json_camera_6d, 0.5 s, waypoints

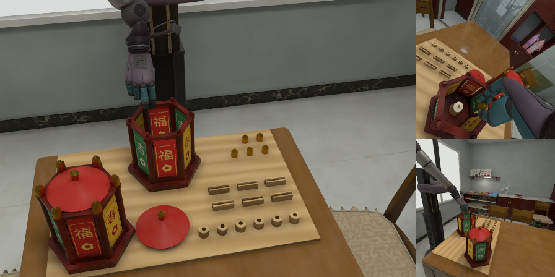R -160 -100 1206, 0 75 66, 12 65 -75, 15, tips 14 30 125, 24 58 126, 6 61 125, -10 40 61, -21 40 56. Base. Camera 1756, 0 -76 -65
{"arm": {"position": [-0.160, -0.100, 1.206], "rotation": [0.993, -0.083, 0.088, 0.121, 0.654, -0.747], "gripper": 0.015, "thumb": [0.014, 0.030, 0.125], "index": [0.024, 0.058, 0.126], "middle": [0.006, 0.061, 0.125], "ring": [-0.010, 0.040, 0.061], "little": [-0.021, 0.040, 0.056]}, "base": [0.000, 0.000, 0.000]}

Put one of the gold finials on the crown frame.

{"arm": {"position": [-0.217, -0.080, 1.194], "rotation": [0.982, -0.126, 0.138, 0.186, 0.644, -0.742], "gripper": 0.000, "thumb": [0.015, 0.036, 0.124], "index": [0.023, 0.054, 0.125], "middle": [0.006, 0.060, 0.125], "ring": [-0.010, 0.040, 0.061], "little": [-0.021, 0.040, 0.056]}, "base": [0.000, 0.000, 0.000]}
